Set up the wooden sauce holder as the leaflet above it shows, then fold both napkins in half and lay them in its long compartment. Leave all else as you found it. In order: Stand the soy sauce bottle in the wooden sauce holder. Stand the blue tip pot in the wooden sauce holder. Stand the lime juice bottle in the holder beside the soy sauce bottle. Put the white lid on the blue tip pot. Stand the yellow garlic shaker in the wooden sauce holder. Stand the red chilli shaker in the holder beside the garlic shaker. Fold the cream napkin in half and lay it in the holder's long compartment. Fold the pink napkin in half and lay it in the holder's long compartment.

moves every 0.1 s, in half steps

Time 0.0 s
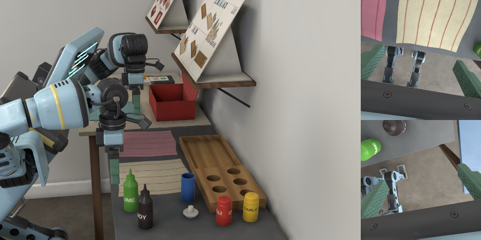C521 R459645542500600500512500401110e388606519 L465636641500600499513499401110e430613703

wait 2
R500502500 L500502500
Re500492496 Le502494504
Re499484494 Le501488508
Re499480494 Le501486508
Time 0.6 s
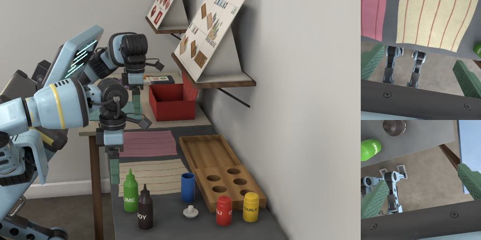C521 R459645542501600500512500401110e387604518 L465635641500600499513499401110e430611703

Re499482494 Le501486508
Re499478494 Le502482510
R500502500e500474491 L500502500e502480510
Re500472491 Le502478510
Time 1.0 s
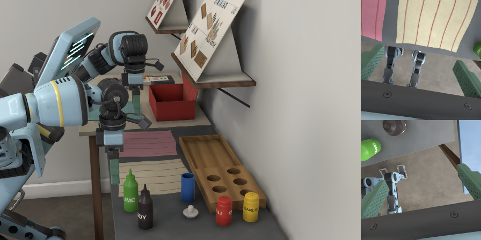C521 R459645542500600500512500401110e387599517 L465636641500600499513499401110e431608705

Re500472491 Le502478510
R500502500e500472491 Le502478510
Re502472490 Le502478510
Re503472492 Le501476508
